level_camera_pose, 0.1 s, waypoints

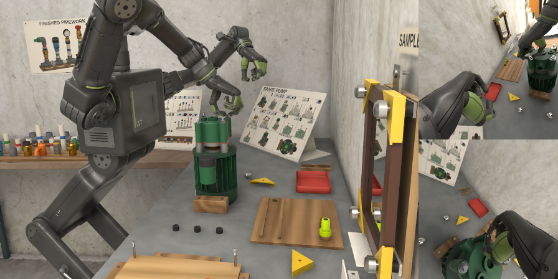R 46 229 1137, -1 100 0, 99 1 10, 2, tips 18 35 105, 18 59 108, 7 45 63, -10 42 56, -22 41 51. L 144 150 1369, -9 97 -24, -57 15 81, 8, tips 18 -30 106, 18 -64 108, 6 -44 74, -10 -40 66, -22 -39 60. Base. Camera 487, -1 25 97, 100 5 0
R511557534499600500599501510002t500500500i500500500m500500500r500500500l500500500 L536538592491597476443515581008t500500500i500500500m500500500r500500500l500500500 B500500500

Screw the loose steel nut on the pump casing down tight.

R511557534500600500593500462000t500504498i501492496l501500500 L536537592491597476443515581009
